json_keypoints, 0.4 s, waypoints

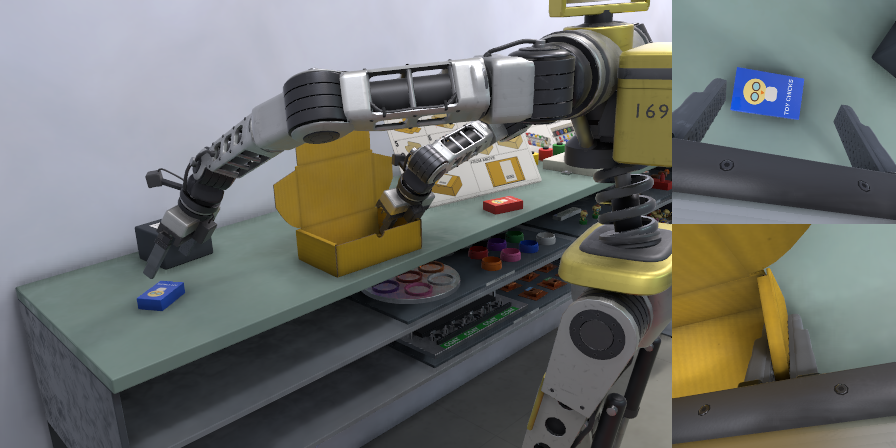R 469 -35 21, 59 -18 -78, -30 -95 -1, 10. L 644 418 79, 56 16 -81, 29 -96 0, 100. Base. Camera -286 1100 487, 59 -74 -31, -80 -60 -7
{"right": {"points": [398.0, -13.4, 115.6, 473.6, -20.8, 21.5, 464.8, -49.0, 21.3]}, "left": {"points": [577.1, 398.3, 176.5, 661.0, 360.6, 78.9, 626.5, 475.5, 78.5]}, "base": [0.0, 0.0, 0.000]}

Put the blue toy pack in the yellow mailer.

{"right": {"points": [396.3, -15.4, 95.3, 474.0, -25.3, 3.3, 465.6, -52.1, 3.4]}, "left": {"points": [592.0, 413.2, 173.4, 677.1, 380.2, 75.1, 636.5, 493.1, 75.3]}, "base": [-0.1, 0.0, 0.000]}
